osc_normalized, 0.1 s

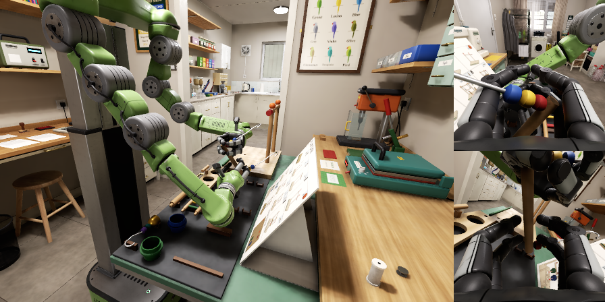R 490 60 143, -16 98 13, 83 6 56, 22, tips 18 -19 146, 18 19 146, -18 19 146, -18 -19 146. L 467 9 230, 9 -100 -2, -100 -9 0, 0, tips 18 9 145, 18 -7 144, -18 -7 144, -18 8 144. Base. Camera 737 -637 462, -36 87 -33, 92 39 3

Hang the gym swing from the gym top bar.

[0.000, 0.000, 0.000, 0.000, 0.000, 0.000, 0.78, 0.000, 0.006, 0.000, 0.000, 0.000, 0.000, 0.000, -0.006, 0.000, 0.000, 0.006, 0.000, 0.000, 0.000, 0.000, 0.000, 0.000, 0.000, 1.00, 0.000, -0.029, -0.013, 0.000, 0.041, -0.020, 0.000, 0.041, -0.017, 0.000, -0.042, -0.016, 0.000, 0.000, 0.000]
